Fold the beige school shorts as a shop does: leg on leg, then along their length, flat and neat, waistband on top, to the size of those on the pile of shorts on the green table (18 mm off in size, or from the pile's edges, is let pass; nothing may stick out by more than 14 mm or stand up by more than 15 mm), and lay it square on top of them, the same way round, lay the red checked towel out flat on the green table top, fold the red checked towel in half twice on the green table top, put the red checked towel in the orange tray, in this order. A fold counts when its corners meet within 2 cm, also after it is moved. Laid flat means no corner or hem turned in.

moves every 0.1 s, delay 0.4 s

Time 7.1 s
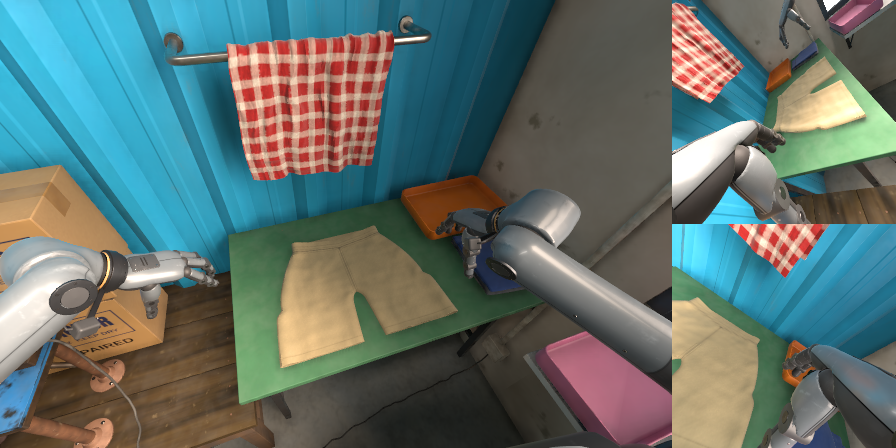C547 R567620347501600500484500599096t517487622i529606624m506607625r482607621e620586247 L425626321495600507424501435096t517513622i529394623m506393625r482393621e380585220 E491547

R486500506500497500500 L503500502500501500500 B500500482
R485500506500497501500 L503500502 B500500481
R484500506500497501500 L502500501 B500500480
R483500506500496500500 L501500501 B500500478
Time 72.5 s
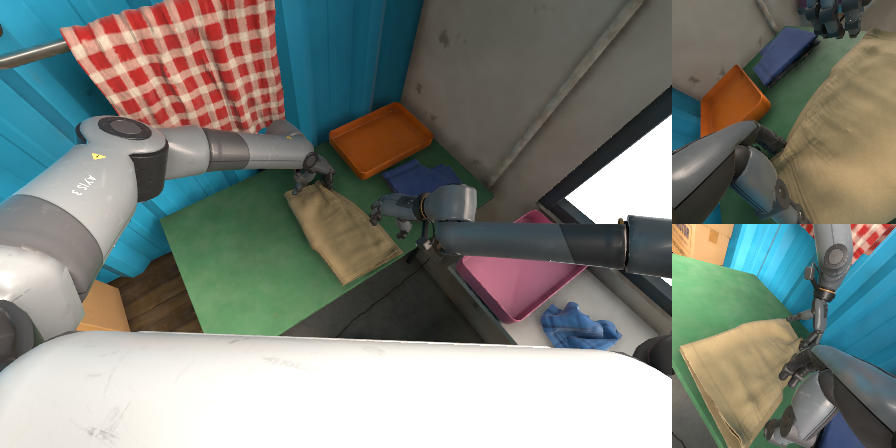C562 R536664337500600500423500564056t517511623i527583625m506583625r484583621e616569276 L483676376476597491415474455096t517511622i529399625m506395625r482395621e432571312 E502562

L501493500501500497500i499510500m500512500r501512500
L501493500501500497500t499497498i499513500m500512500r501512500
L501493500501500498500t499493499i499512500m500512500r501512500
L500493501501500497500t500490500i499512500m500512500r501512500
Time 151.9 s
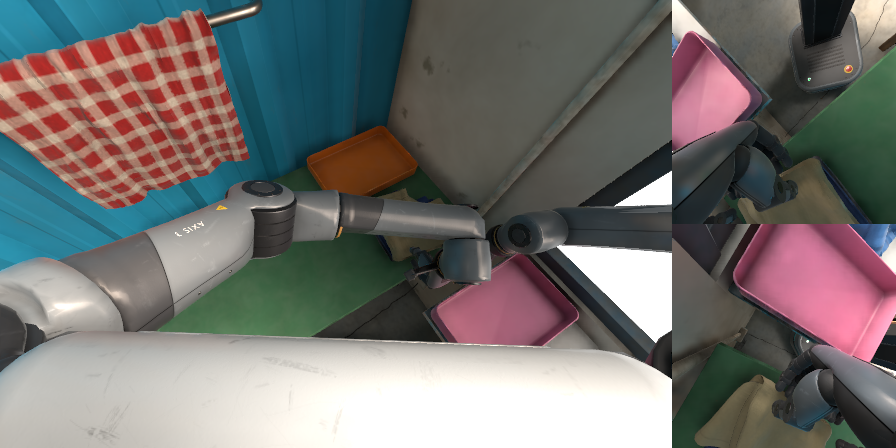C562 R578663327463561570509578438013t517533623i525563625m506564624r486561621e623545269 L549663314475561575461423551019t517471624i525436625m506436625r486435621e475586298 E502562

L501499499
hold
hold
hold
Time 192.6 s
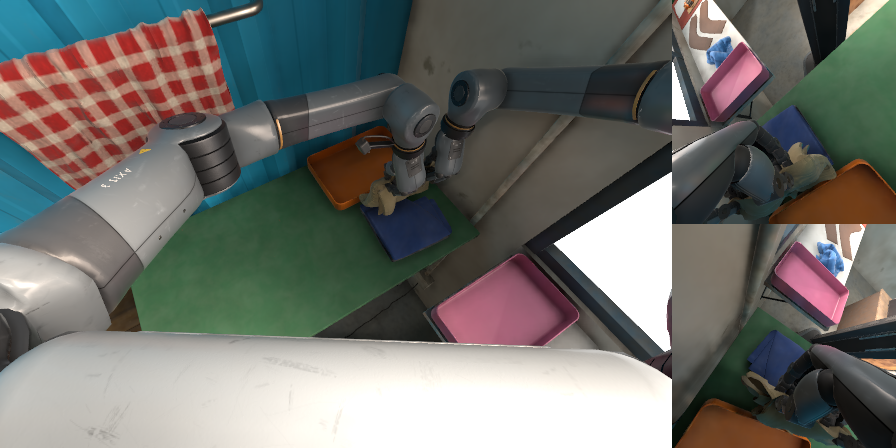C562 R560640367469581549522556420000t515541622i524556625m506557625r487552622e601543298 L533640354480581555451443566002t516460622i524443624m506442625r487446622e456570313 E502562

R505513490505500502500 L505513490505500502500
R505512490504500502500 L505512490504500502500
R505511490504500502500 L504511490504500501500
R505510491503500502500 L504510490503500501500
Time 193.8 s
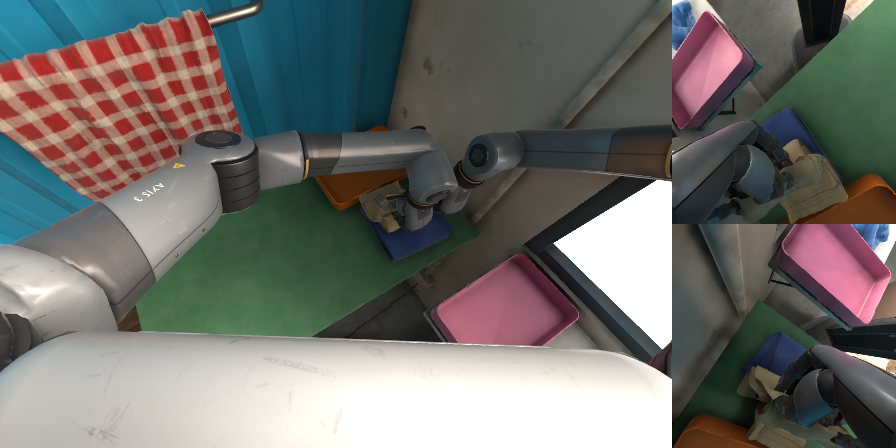C562 R565654356462568563516571432000t515541622i524556625m506557625r487551622e612548288 L538654343474568568456429554001t516460622i524443624m506442625r487446622e464574309 E502562

L500500499
R501502498 L501502497501500501500
R502503496501500501500 L502503495502500501500r500503499
R504504494502500501500 L503504494502500501500
R504505493503500501500 L503505492502500501500
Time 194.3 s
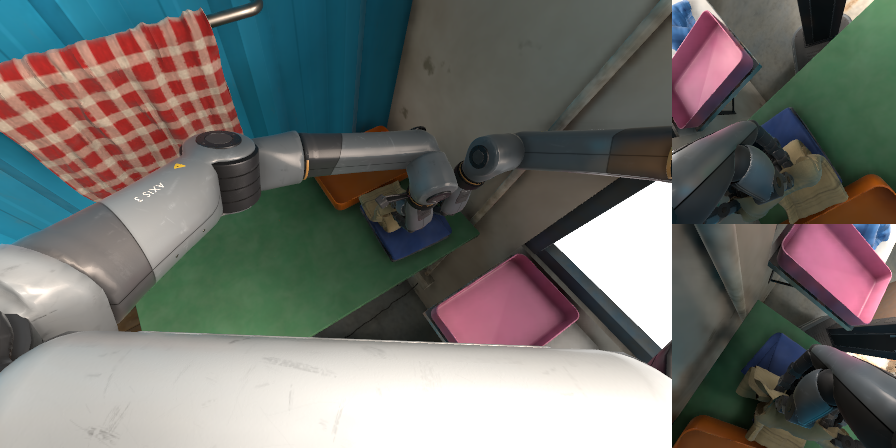C562 R565654356462568563516571432000t515541622i524556625m506557625r487551622e612548287 L538654343474568568456429554001t516461623i524444625m506443625r487447622e464575309 E502562

R504506492503500502500 L503506491502500501500
R504506491502500502500 L504506491503500501500
R504507491503500501500 L504507491503500501500
R504507491503500501500 L504507490503500501500
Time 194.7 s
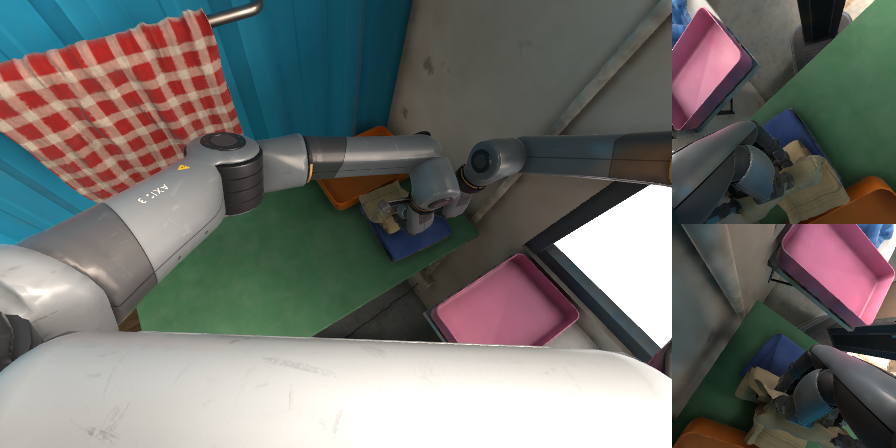C562 R566655355462567564516573433000t515541622i524556625m506557625r487551622e613548286 L539655342473567569457427553001t516461623i524444625m506443625r487447622e465575309 E502562

R505507490503500502500 L504507490503500501500
R505507490503500502500 L505508490503500501500
R505508490503500502500 L504508490503500502500
R505508490503500502500 L504508490503500502500
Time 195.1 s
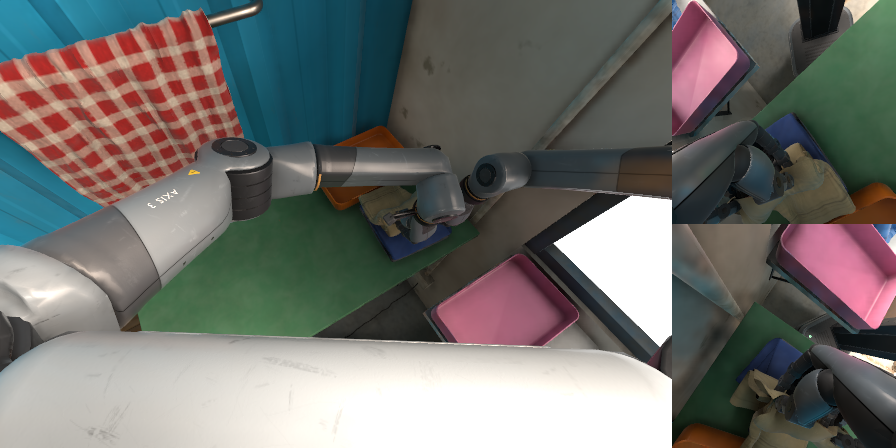C562 R568658351460563566514576436000t515541622i524556625m506557625r487551622e616549283 L541658338471563572458424550001t516461623i524444625m506443625r487447622e468576307 E502562

R505508490503501501500 L504508491503500501500
R504508491503500501500 L504508490503500501500e507506493
R504508491503500501500 L504508490503500501500e506509492
R504507492502500501500 L504508491e505510491
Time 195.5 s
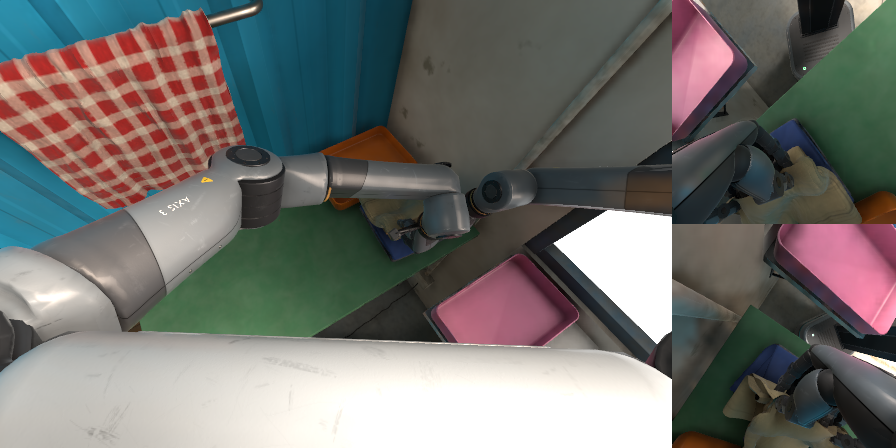C562 R570661347459559569512579440000t515541622i524556625m506557625r487551622e618551279 L543661334470559575460421546001t516461623i524444625m506443625r487447622e472577305 E502562

R504508492 L504507492e504509492
R504508493 L503507492e503508493
R503507493 L502507494e503507494
R502506495 L502506495
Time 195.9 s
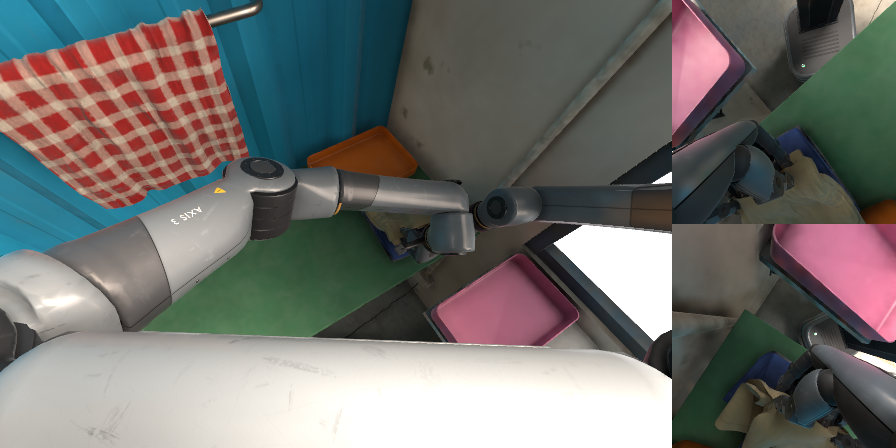C562 R572665343458555572511582443000t515541622i524556625m506557625r487551622e620552276 L545665330469555578462418543001t516461623i524444625m506443625r487447622e476580302 E502562

R501504497 L501504496
R500501499
hold
hold
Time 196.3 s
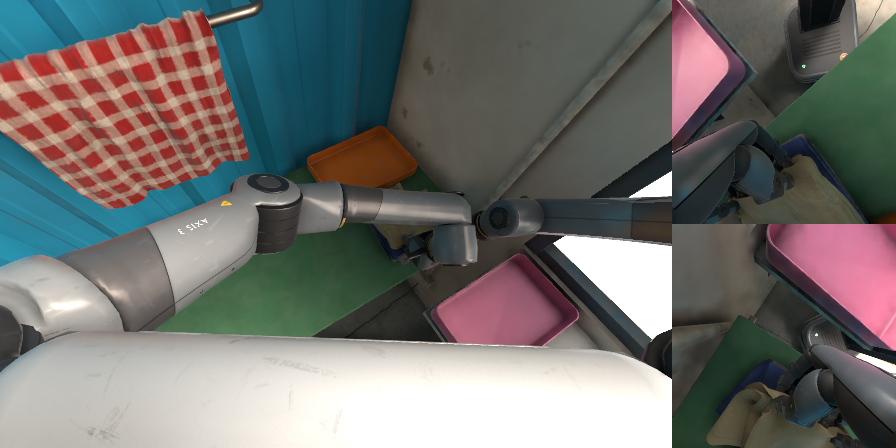C562 R573668340458555572510582444000t515541622i524556625m506557625r487551622e620554274 L546668327469555578462418542001t516461623i524444625m506443625r487448622e477584299 E502562

R500500499498500500500 L500500500498500499500
R501501499496500499500 L501501499496500498500
R501502499496500498500 L500502498496500498500
R501502498496500497500 L500502498496500498500
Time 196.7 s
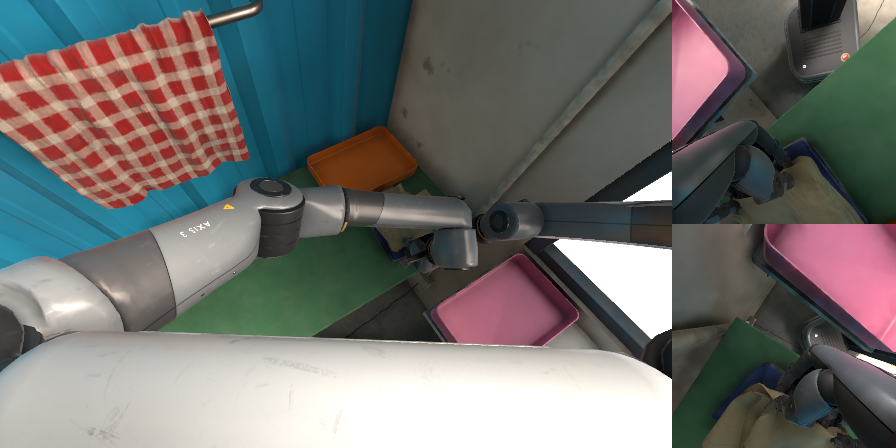C562 R574669339458555572510582444000t515541622i524556625m506557625r487551622e620555274 L547669326469555578462418542001t516461623i524444625m506443625r487448622e478584298 E502562

R501502498495501497500 L501502498495500498500
R501502498495501497500 L501502498495500498500
R502503498495500498500 L500502498496501498500
R502502499495500498500 L500502499496501497500
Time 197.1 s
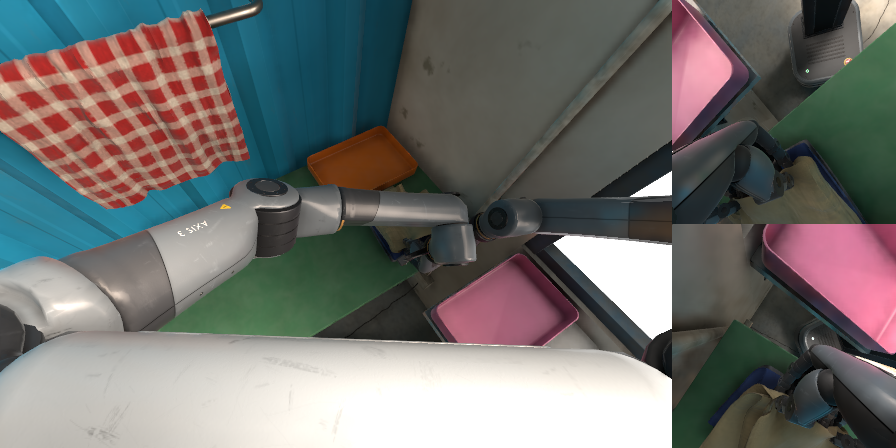C562 R574670338459559569512579440000t515541622i524556625m506557625r487551622e620554275 L547670325470559575460421547001t516461623i524444625m506443625r487448622e476585298 E502562

R501501498495500497500 L500502499495500497500t505470486m500511495
R500500500495500497500 L499501500494500497500
R500500500494500497500 L499500501494500497500
R500500500492500496500 L499500500493500497500i498520491r500503499
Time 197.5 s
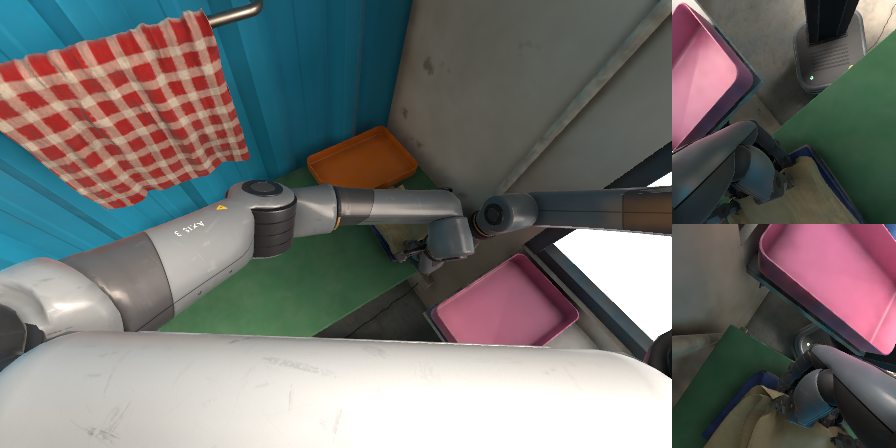C562 R575671337462566565514574434000t515541622i524556625m506557625r487551622e618554278 L548671324473565571458426552001t516461623i524444625m506443625r487448622e475586298 E502562

R500500500491500496500 L499501500492500496500
R500500501491500496500 L499501501491500496500
R501501501491500495500 L498501501491500496500e493501502
R501501501491500495500 L498501501491500495500e494499504
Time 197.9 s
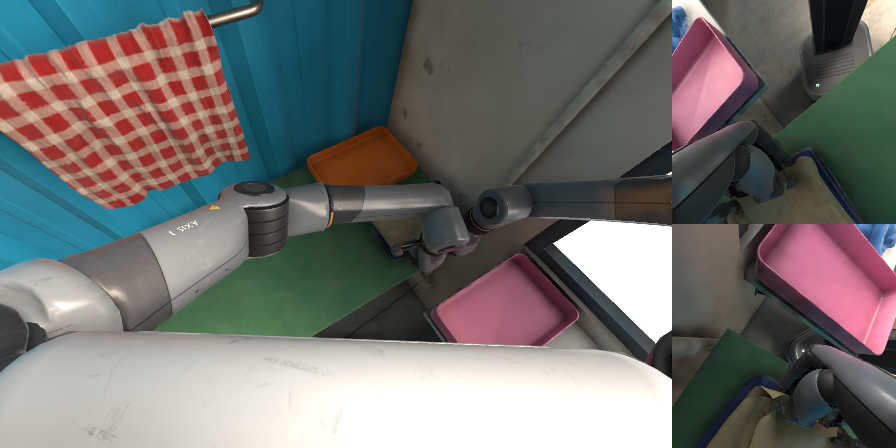C562 R575672337465573559518567428000t515541622i524556625m506557625r487551622e617553281 L548672324476573564454433559001t516460623i524443625m506443625r487448622e472587299 E502562

R500501500491501496500 L498501501491500496500
R501501500492501496500 L498501501492500496500e496500503
R501500500493500496500e491500510 L499502500493500497500m500512494
R501500500494500497500 L499501500494500498500
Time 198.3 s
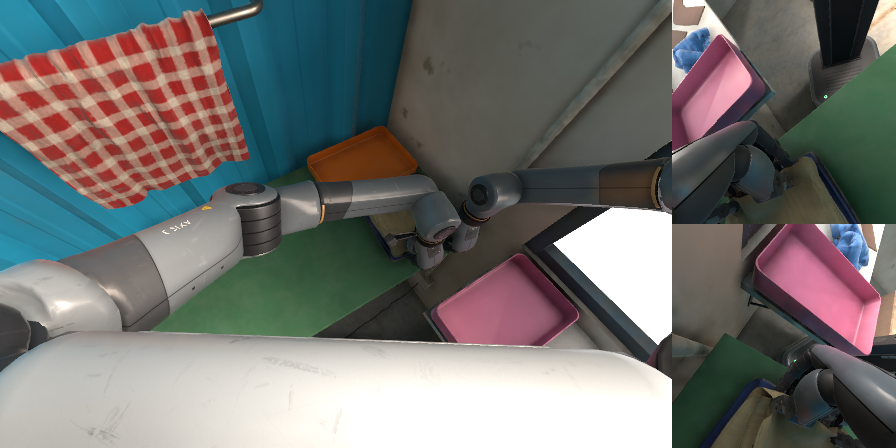C562 R575672337470582548522555419000t515542622i524556625m506557625r487551622e613554286 L548672324481582554450445567001t515460623i524443625m506443625r487448622e470588299 E502562

L499501500e498499500
L498501500499500499500e498498502
R501500500
hold
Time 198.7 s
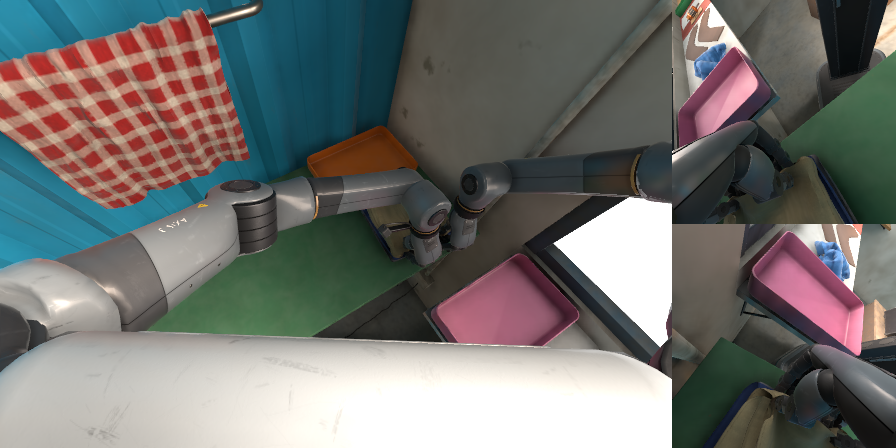C562 R575672336475589538524544414000t515542622i524556625m506557625r487552622e609554290 L548673324486589544448456573001t515460623i524443625m506443625r487448622e468588300 E502562

Li498519491
Rt504514494i499491496m500497498r499506500 Lt504483493i499510496m500504497r500495500
R501500500499500499500t502490501i501510500m500512500r499517501 L499501500499500500500t502507500i501491499m500489499r499486500
Rt502473502i502518500m500520499r498527500 Lt502524501i502483500m500480499r498478499e501496503
R501501499499500500500t502470502i502524500r498520499 L501500499499500500500t501528501i502481500r498482499
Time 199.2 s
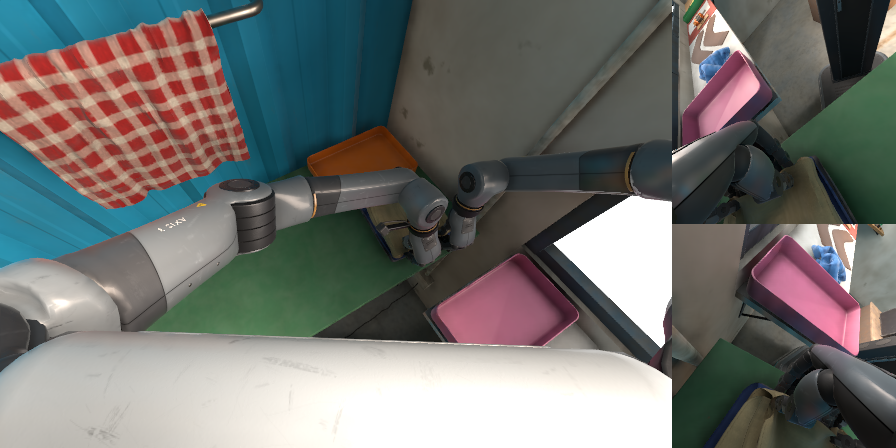C562 R575673336475590537524542413000t515542622i524556625m506557625r487552622e608555292 L548673324487590542447458574001t515460623i524443625m506443625r487448622e468588300 E502562

R500501498499500500500m500513500r499509498 L501500499499500499500t500523500i502483500m500486500r499490499
R500502498499500499500t500492500i501508500r500504499 L502502498498500499500t500509500i501491500m500494500r499492499
R500502498499500499500i500501500 L502502498t500501500
R500502498499500500500 L502502497499500500500e503497501
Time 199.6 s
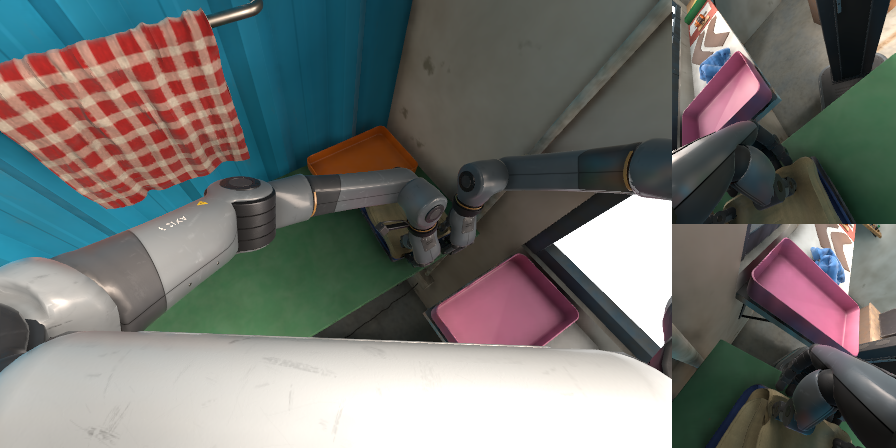C562 R575673336476590536525541412027t517526623i525568625m506571625r485573623e607555292 L547673324487590541447458574027t517473624i525432625m506429625r485430622e468587301 E502562

R500502497498500500500r500501500 L501502498499500499500r500499500e503496503
R500502497 L501502498e502497501
R501502497499500499500 L502502498499500499500e502499499
R501501497t500501500 L502501497e501501499
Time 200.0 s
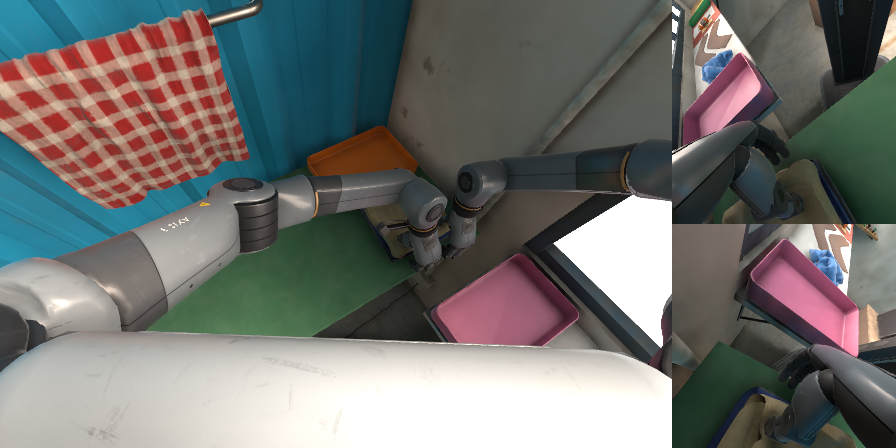C562 R576673335477591534525539412051t517513624i527580625m506580625r485579621e607555292 L548674323488591539447461575051t517487624i527420625m506420625r484420621e469587300 E502562

R500500497499500499500 L501501497499500500500
R501500498 L501501497498500500500
R501501498499500500500 L502500498
R501501497498500500500 L502500498499500499500
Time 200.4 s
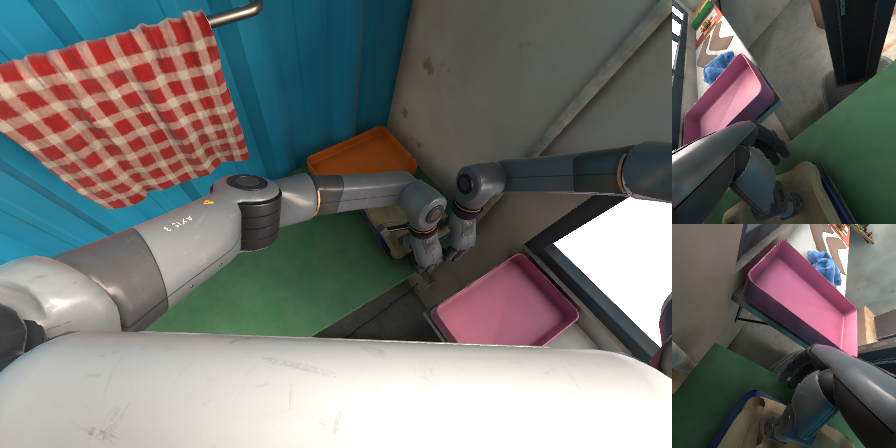C562 R576675334478592532525537411051t517513624i527580625m506580625r484580621e607556292 L549675322489592538446462576051t517487624i527420625m506420625r484420621e470586301 E502562

R500501497 L502501498
R500501497499500499500 L501501497499500499500
R501501497 L501501497
R501500497499500499500 L501501498499500500500
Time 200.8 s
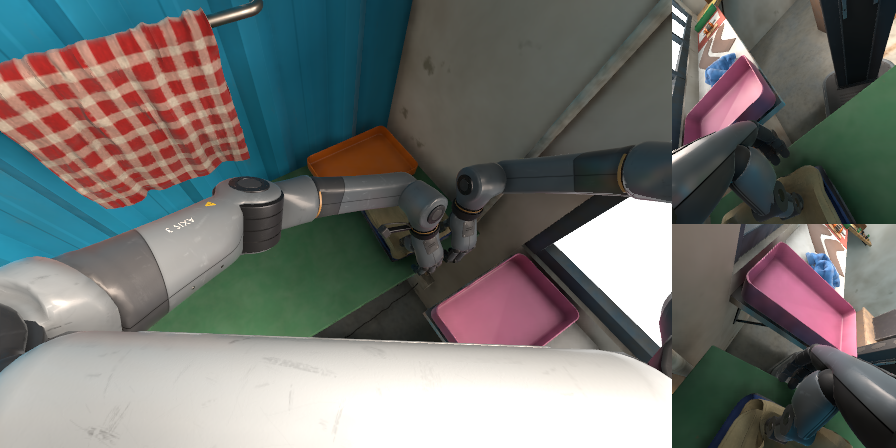C562 R576675333478593531525536410050t517513624i527580625m506580625r484580621e607556292 L550675321489593536446464576051t517487624i527420625m506420625r484420621e470586300 E502562

R501500497 L501500498498500500500
R500500498499500499500 L501500498
hold
R500500500
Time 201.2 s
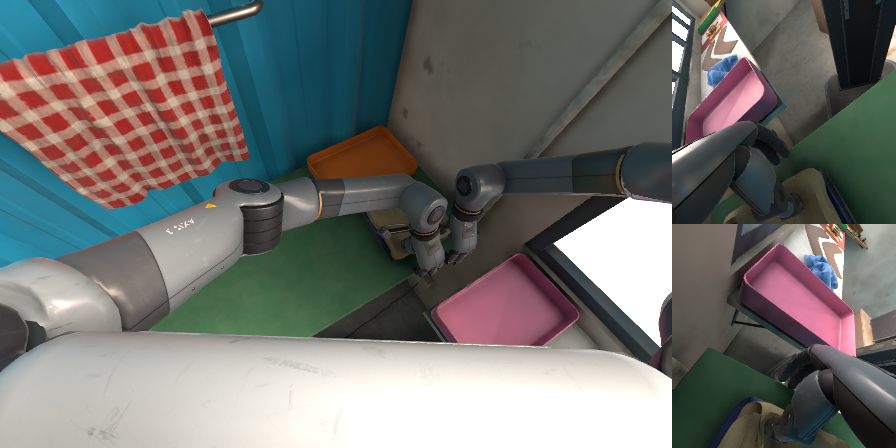C562 R577675331479593529526534410050t517513624i527580625m506580625r484580621e607556292 L550676320490593535446466577051t517487624i527420625m506420625r484420621e470587300 E502562

Rt499501500
hold
Rt500503500i500497500m500497500r500497500 Lt500497500i500503500m500503500r500503500
R500496499i500498500m500499500r500494500 L500496500t500495500i500505500m500505500r500505500
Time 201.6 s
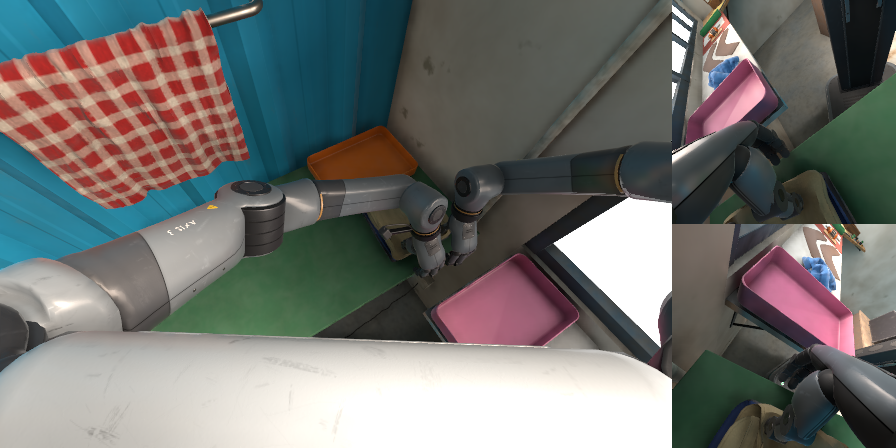C562 R577675331480594528526533409050t517513624i527580625m506580625r484580621e606556293 L551676319490594533446467577051t517487624i527420625m506420625r484420621e471587299 E502562

R500492499500500501500t501514498i499493499m500496499 L500492500t500499500i500502500m500501500
R500491500t500504500i500497500m500496500r500498500 L500491500501500500500t501491499i500504499m500502499r500505500
R499491500t501509499i500494500m500496500r500496500 L500491500t500498500i500502500m500502500r500501500
R500491500501500500500t500496500i500501500m500499500r500501500 L500491500t500494500i500504500r500504500
R500490500t500497500i500501500 L500490500501500500500t501487498i499509499m500505500r500504500
R500488501501500501500 L499488500501500501500t500501500i500499500m500501500r500499500
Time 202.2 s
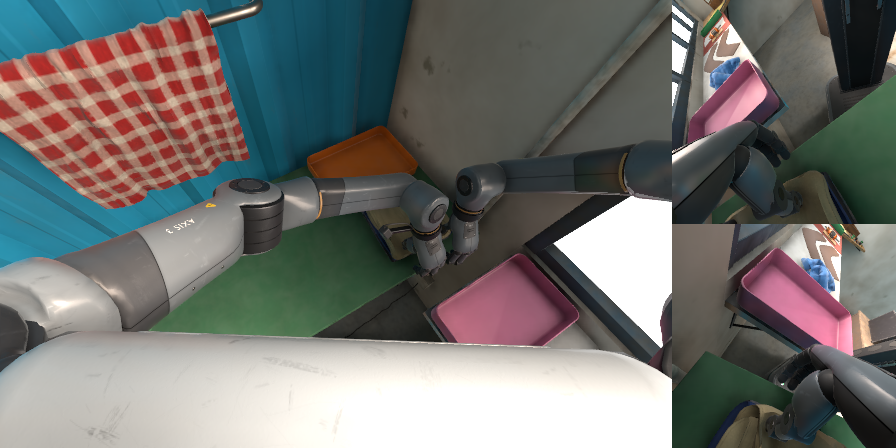C562 R577673331480594528526533409043t517518623i526577624m506578625r485575621e607555292 L551674319490594533446467577045t517484624i526423625m506423625r485424621e470587300 E502562

R500486502502500501500 L498486501502500501500i500497500m500499500
R499483502502500501500 L498482502502500501500r500496500
R499480503502500501500 L498480503502500501500
R499478504503500501500 L498477503503500501500
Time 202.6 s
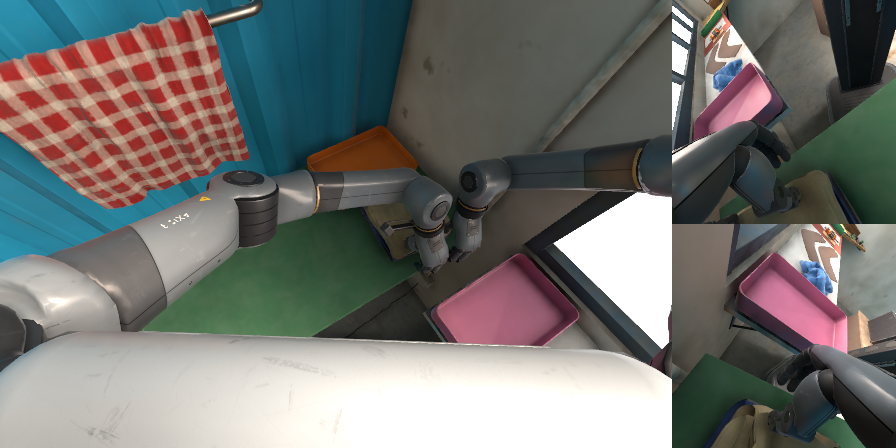C562 R577669331479593529526534410038t517520623i526574624m506575624r485575621e609552291 L551670319490593535446466577033t517476623i526428624m506426624r485428621e468585302 E502562

R500477503503500501500 L497476503503500502500
R499475503503500502500 L497475503503500502500
R499476503503500502500e506483491 L497476503502500502500
R500477503 L498477503502500501500
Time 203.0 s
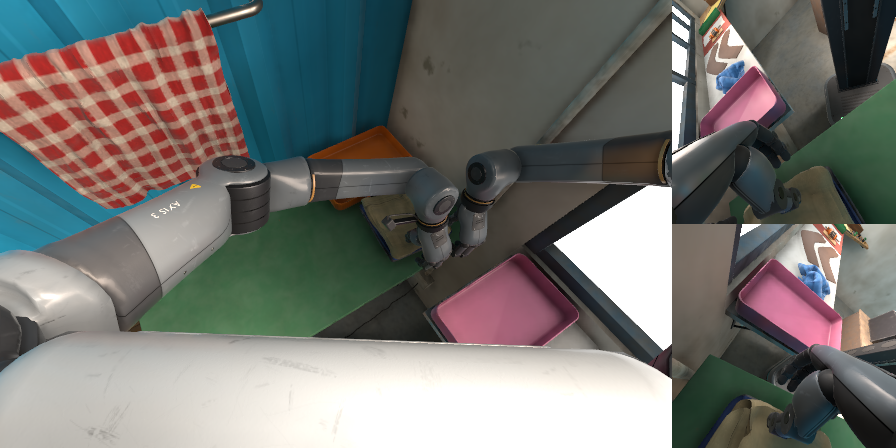C562 R577662332478592532525537411039t517519623i526575624m506575624r485575621e611547289 L550662320489592538446463576039t517481623i526425624m506425624r485425621e466581305 E502562

R499479503502500501500 L498478503503500501500
R499482503502500501500 L498481502
R500486502502500501500 L498485501501500501500
R500492501 L499492501501500501500
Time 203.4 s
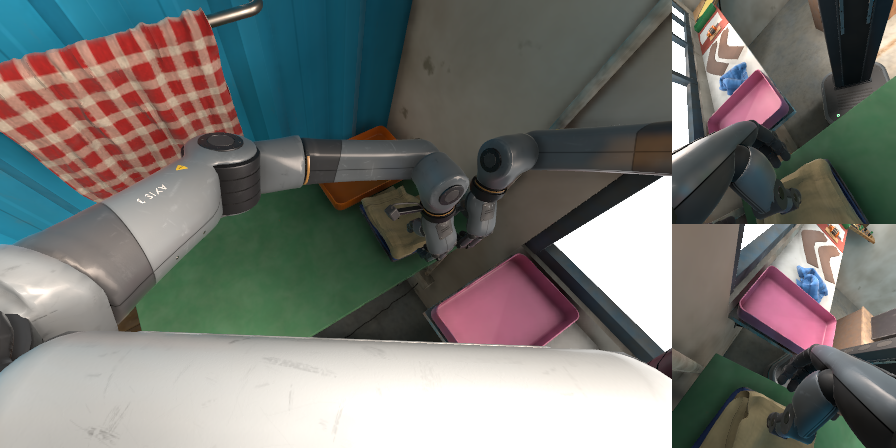C562 R576651333476590537524542413039t517519623i526575624m506575624r485575621e614540285 L549651322487590542448458574039t517481623i526425624m506425624r485425621e464574310 E502562

hold
hold
hold
R500500501500496500500t500504500i500496500m500496500r500495500
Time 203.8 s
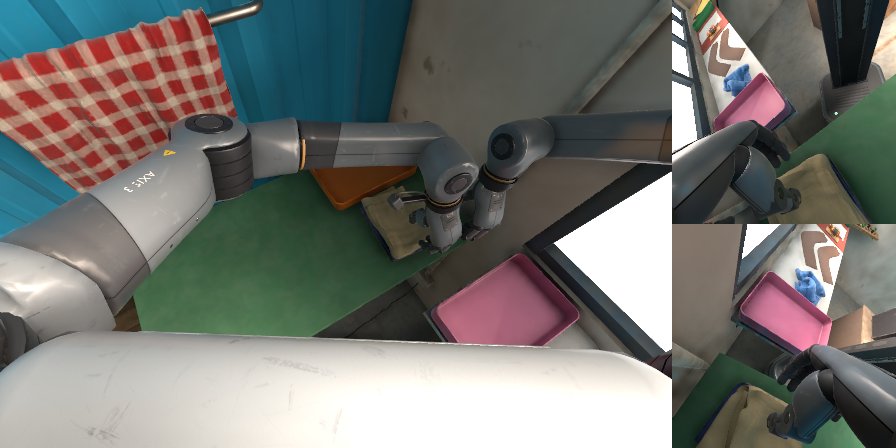C562 R576643335475588539524545414039t517519623i526575624m506575624r485575621e616535281 L548643323486588544448455573039t517481623i526425624m506425624r485425621e462570312 E502562

R501499503501493501500
R501499504501492501500i500496500m500496500
R502500505501491500500t500506500i500497500m500499500
R502500506501489500500t500500501i500499500m500499500
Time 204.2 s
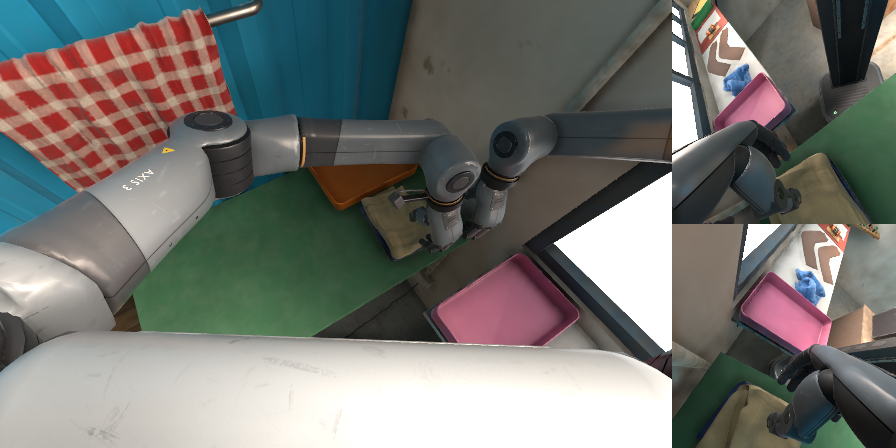C562 R576642335474588540524545414039t517519623i526575624m506575624r485575621e616535281 L548642323485588545448454572039t517481623i526425624m506425624r485425621e462569312 E502562

R502499506501488501500t500504500i500497500m500498500
R501499506501488501500t500498500i500501500m500499500
R502500506501487501500t500499500i500501500
R502501506502486501500
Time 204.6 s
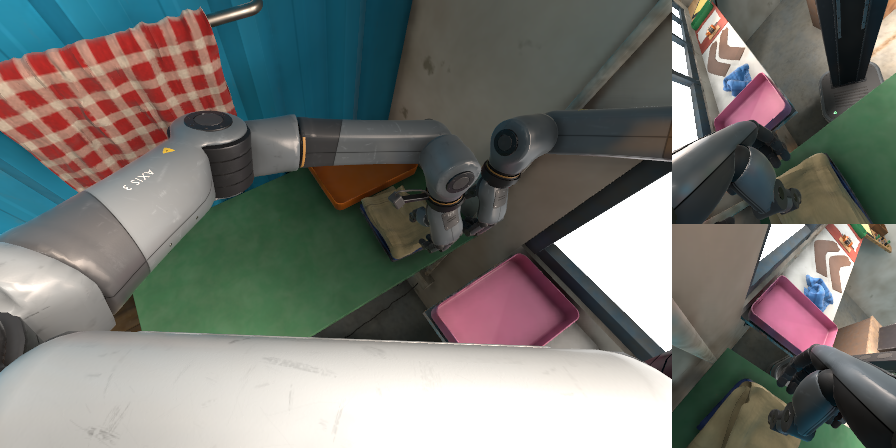C562 R577642336469588537534547418030t517524623i526570624m506571624r485571621e616535281 L548642323485588545448454572039t517481623i526425624m506425624r485425621e462569312 E502562

R501501506502486501500
R501501506501486501500
R501501506501485501500
R501502505502484501500
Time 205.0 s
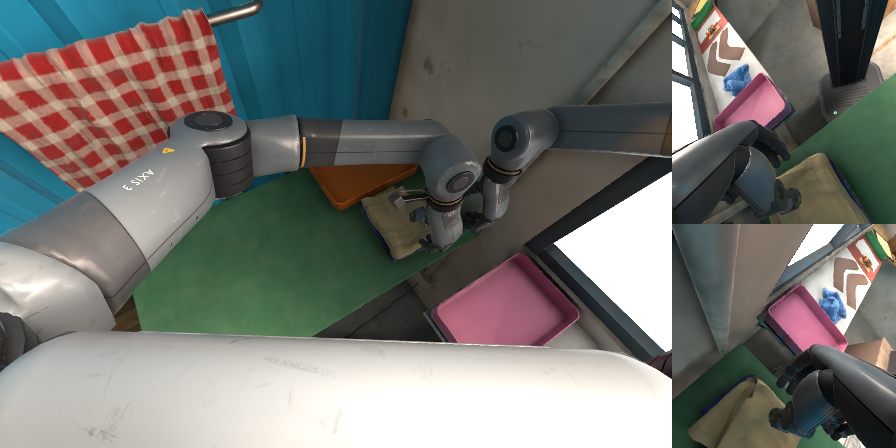C562 R577642339461587532548548427029t517524623i526570624m506570624r485571621e616536282 L548642323485588545448454572039t517481623i526425624m506425624r485425621e462569312 E502562

R502502508502484501500 L500500501
R502503508502484501500e497498504
R502504511502484501500e497498504
R502505512502484501500 L501502504
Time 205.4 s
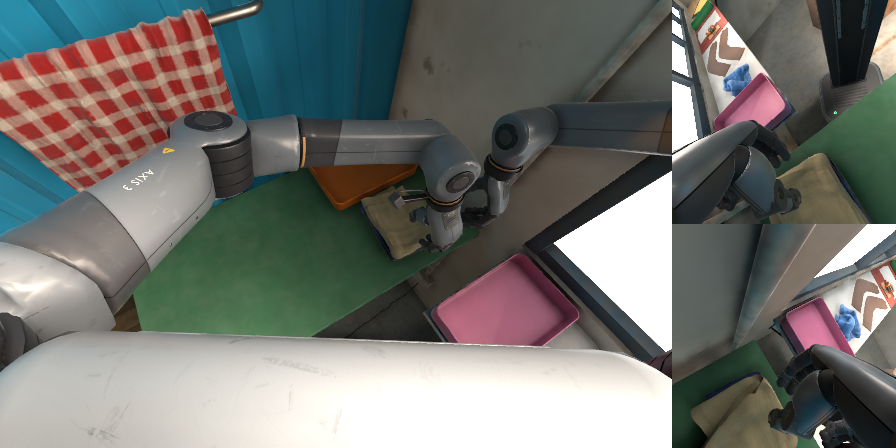C562 R578642341454585524562550440030t517524624i526570625m506570624r485571621e616537283 L548642323485588545448454572039t517481623i526425624m506425624r485425621e462569312 E502562

R503506512502483501500
R503507513501483501500
R503508513501483502500
R503509513501484502500
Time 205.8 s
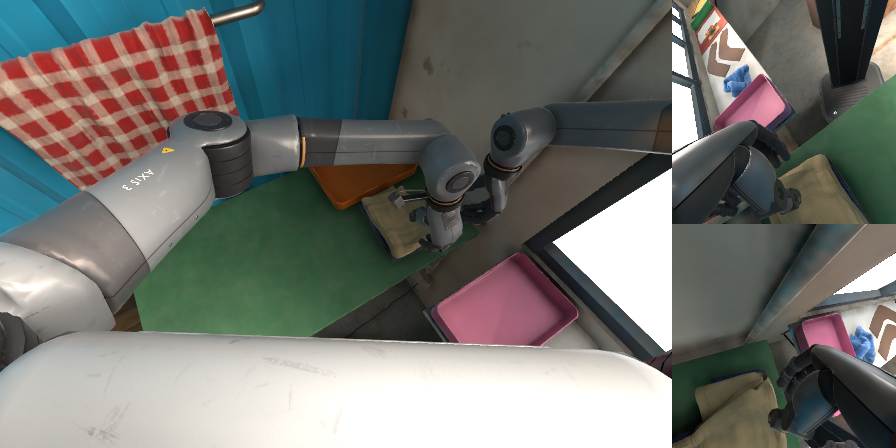C562 R577643343448584514574553459030t517524624i526570625m506570624r485571621e615538286 L548642324485588545448454572039t517481623i526425624m506425624r485425621e463569314 E502562

R505511512501484501500
R506512511501484501500
R507511509501484502500 L506504506
R507511508502485502500
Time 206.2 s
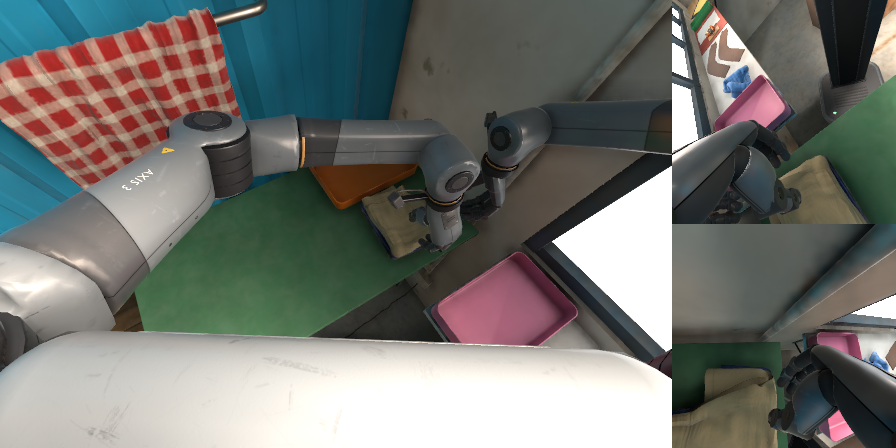C562 R577645346445583502582555481030t517524624i526570625m506570624r485571621e615539288 L548642324486588546448454572039t517481623i526425624m506425624r485425621e464569315 E502562

R508512507501486501500
R508513505500486501500
R508512505501486502500 L506503504
R507513505501487502500
